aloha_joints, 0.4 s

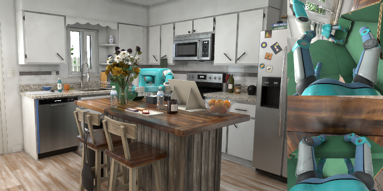R joints 103 39 -106 93 -73 63 111, 471 -121 969, 1 -1 -100, -71 71 -1, 62, tips 0 -38 123, 38 0 123, 0 38 123, -38 0 124. L joints 49 49 -54 88 -28 49 150, 477 80 1039, -4 -99 -11, -85 9 -51, 126, tips 0 76 120, 66 0 123, 0 -66 123, -88 0 113. Torso joints 489. Base. Camera 2311 2411 1340, -65 -75 -12, -75 66 0
[0.855, 0.853, -0.935, 1.535, -0.482, 0.860, 2.611, 1.00, 0.000, 0.076, 0.120, 0.066, 0.000, 0.123, 0.000, -0.066, 0.123, -0.088, 0.000, 0.113, 1.798, 0.679, -1.857, 1.617, -1.266, 1.094, 1.942, 0.49, 0.000, -0.038, 0.123, 0.038, 0.000, 0.123, 0.000, 0.038, 0.123, -0.038, 0.000, 0.124, 0.489, 0.000, 0.000, 0.000]

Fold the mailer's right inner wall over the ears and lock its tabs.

[0.853, 0.856, -0.932, 1.543, -0.478, 0.857, 2.612, 0.69, 0.000, 0.050, 0.126, 0.039, 0.000, 0.125, 0.000, -0.040, 0.125, -0.045, 0.000, 0.127, 1.797, 0.677, -1.858, 1.615, -1.266, 1.093, 1.942, 0.49, 0.000, -0.038, 0.123, 0.038, 0.000, 0.123, 0.000, 0.038, 0.123, -0.037, 0.000, 0.123, 0.490, 0.000, 0.000, 0.000]
